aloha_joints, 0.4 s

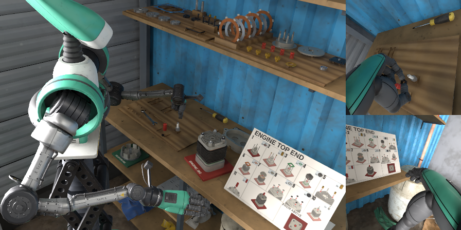R joints -42 36 9 129 -3 -25 67, 383 -293 166, 51 29 -81, 84 -38 39, 96, tips 15 -21 118, 21 115 119, 4 116 120, -12 116 116, -28 111 97. L joints 15 28 -20 102 -7 -109 88, 445 333 143, -1 2 -100, -23 -97 -2, 2, tips 18 -34 106, 19 -58 108, 7 -45 64, -10 -42 58, -21 -41 53. Torso joints 445. Base. Camera 184 -1098 1038, 13 84 -52, 99 -12 5
[0.267, 0.487, -0.350, 1.775, -0.128, -1.901, 1.537, 0.03, 0.018, -0.034, 0.106, 0.019, -0.058, 0.108, 0.007, -0.045, 0.064, -0.010, -0.042, 0.058, -0.021, -0.041, 0.053, -0.725, 0.624, 0.156, 2.254, -0.046, -0.442, 1.176, 1.00, 0.015, -0.021, 0.118, 0.021, 0.115, 0.119, 0.004, 0.116, 0.120, -0.012, 0.116, 0.116, -0.028, 0.111, 0.097, 0.445, 0.000, 0.000, 0.000]

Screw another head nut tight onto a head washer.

[0.386, 0.474, -0.496, 1.880, -0.020, -1.786, 1.198, 0.00, 0.018, -0.036, 0.105, 0.019, -0.054, 0.106, 0.007, -0.045, 0.064, -0.010, -0.041, 0.058, -0.021, -0.040, 0.053, -0.725, 0.623, 0.155, 2.253, -0.047, -0.441, 1.175, 1.00, 0.015, -0.021, 0.118, 0.021, 0.115, 0.119, 0.004, 0.116, 0.120, -0.012, 0.115, 0.117, -0.028, 0.113, 0.096, 0.445, 0.000, 0.000, 0.000]
